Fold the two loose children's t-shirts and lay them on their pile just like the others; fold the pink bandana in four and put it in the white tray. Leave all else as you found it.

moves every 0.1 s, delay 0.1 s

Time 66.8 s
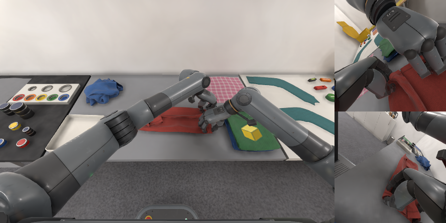C550 R548629332500600500400500500020t517529624i525565625m506564623r486565621e613585257 L549631359500600500400500500014t517466622i525435625m506434625r486435621e464578299 E500550

Rt500501500i500499500m500501502r500499500 Lt500509502i500499500m500501500r500501500
R500503500t500503500i500499500m500503502r500498500 Lt500509502
Rt500508499i500497500m500501501r500495500 Lt500500501i500503500m500501500r500505500
Rt501512497i500494499m500499500 Lt501492498i499507498m500502499r500505500
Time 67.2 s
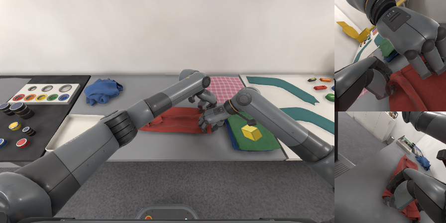C550 R548629332500600500400500500019t517529624i525565625m506564623r486565621e613585257 L549631359500600500400500500019t517469623i525434625m506435625r486435621e464578299 E500550

Rt501515496i499492498m500498500r500496500 L498505501t502483495i499511497m500504498
Rt501515495i499491498m500497500r500497500 Lt503475490i499515495m500507497
R502503500t501513495i499492497m500496500 L501503500t503477490i499513495m500507497r500501500
R502503500t502515493i499490496m500495499r500498500 Lt503479490i499514495m500507498r500502500
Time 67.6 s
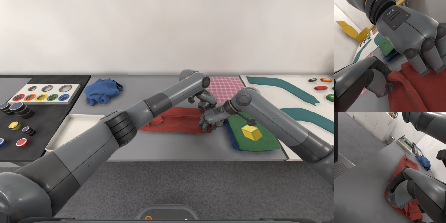C550 R548630331500600500400500500001t518543620i525558623m506561622r486560621e613585257 L549631359500600500400500500002t518458620i525441623m506438623r486439621e464578298 E500550

Rt503518492i499488495m500495499r500498500 L501503500t503478489m500507498
Rt503522489i499485494m500494498 Lt503478489i499516494m500507498r500502500
L500504500t503477489m500508498r500502500
Rt503520490r500498500 Lr500502500
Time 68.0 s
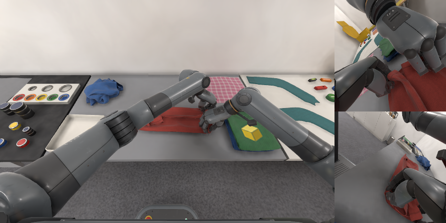C550 R549630331500600500400500500000t517545620i525559623m506559622r486558621e613585257 L549631359500600500400500500001t518457620i525441624m506440623r486442621e464578298 E500550

R501504500t504520490i499484494m500494499 Li499517493m500508497r500502500
Rt504522488i499483493m500493498 Lt503476488i498518493m500509497r500502500
Ri499482493
Rt504523488m500493498r500499500 Li498519493
Lt503475487m500509496r500501500
Rt505523488 Li498520492r500501500
Ri498481493m500492498r500499500 Lt504474487m500509496r500502500
Rt505524488
R501504500i498481492 Lm500510496
Rt505525487m500492497r500499500
R500503500i498480491r500498500 L499504501t504473486
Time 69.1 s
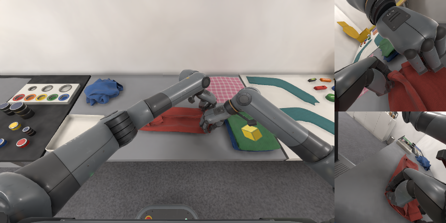C550 R549630331500600500400500500000t516545620i524558624m506558623r487555621e613585257 L549631359501600500400501500000t518457621i525441624m506441624r487446621e464578299 E500550

R500500500t505525486m500491497 L498501501i498521491
R499495501 L498496501r500501500
R497489501 L496489501
R496484500t505526486 L494484501m500511495
R495482499 L493482501
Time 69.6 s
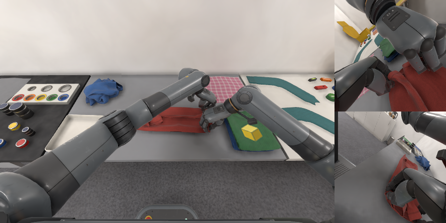C550 R548627331500600500400500500000t516545620i524558624m506557624r487553621e613584257 L548629359500600500400500500000t518457621i525440625m506441624r487447621e462578298 E500550

R493482500 L492482501500500501500
R490482500m500491496 L490481501
R487482500 L487481501
R484481500 L484481502
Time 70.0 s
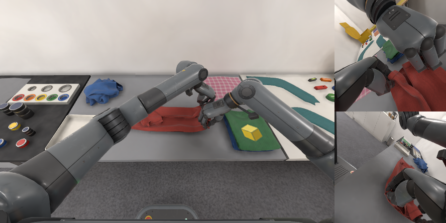C550 R545619331500600500400500500000t516545620i524558624m506557624r487553621e613583259 L544621360499600500400499500000t518457621i525440625m506441624r487447621e458577300 E500550

R481481501 L482481502
R480482501 L481482501
R480483500 L480483501e479495504
R480484500500499499500 L480484502500500499500e479495504
